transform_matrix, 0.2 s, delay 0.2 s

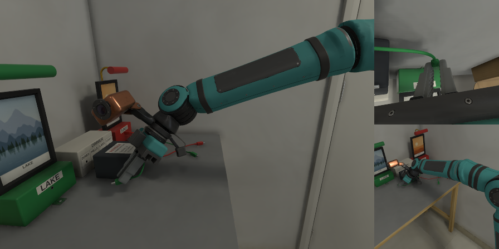R 840 306 57, 39 57 -72, -83 56 -1, 12. Camera 507 595 308, 45 -85 -28, -89 -46 -2
matrix: -0.393 -0.830 0.395 0.840 -0.599 0.557 0.575 0.306 -0.697 -0.011 -0.717 0.057; gripper: 0.012

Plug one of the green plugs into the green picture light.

matrix: -0.575 -0.583 0.573 0.885 -0.418 0.812 0.407 0.357 -0.703 -0.006 -0.711 0.055; gripper: 0.000
